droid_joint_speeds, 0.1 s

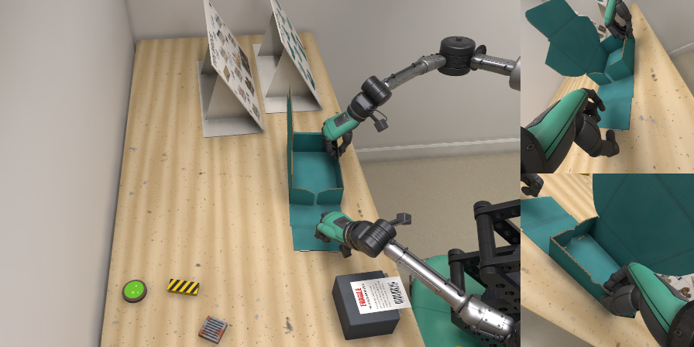R joints 87 36 -78 92 61 -68 34, 599 -80 53, -9 -6 -99, 92 38 -11, 0, tips 14 39 124, 21 52 124, 3 50 125, -13 47 121, -27 49 110. L joints 64 62 -57 100 86 -49 -19, 568 210 35, 9 -9 -99, -68 73 -13, 25, tips 17 -19 106, 16 -75 107, 7 -44 74, -10 -40 66, -21 -39 59. Torso joints 187. Base. Camera 607 916 1001, 14 -67 -73, -97 -23 2

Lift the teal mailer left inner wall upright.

[0.00, 0.00, 0.00, -0.01, 0.00, 0.01, -0.01, 1.00, 0.000, 0.000, 0.000, 0.000, 0.000, 0.000, 0.000, 0.000, 0.000, 0.000, 0.000, 0.000, 0.000, 0.000, 0.000, -0.09, -0.26, -0.04, -0.39, 0.10, 0.03, -0.41, 0.74, 0.000, 0.000, 0.000, 0.000, 0.000, 0.000, 0.000, 0.000, 0.000, 0.000, 0.000, 0.000, 0.000, 0.000, 0.000, 0.000, 0.000, 0.000, 0.00]
